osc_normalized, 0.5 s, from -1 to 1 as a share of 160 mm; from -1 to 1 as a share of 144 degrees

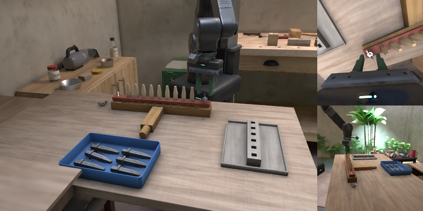R 353 202 95, 0 0 -100, 13 -99 0, 36. Base. Camera 1161 692 469, -68 -61 -41, -65 76 -4

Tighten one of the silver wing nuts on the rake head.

[-0.002, 0.001, -0.147, 0.001, -0.001, 0.152, 0.35, 0.000, 0.000, 0.000]
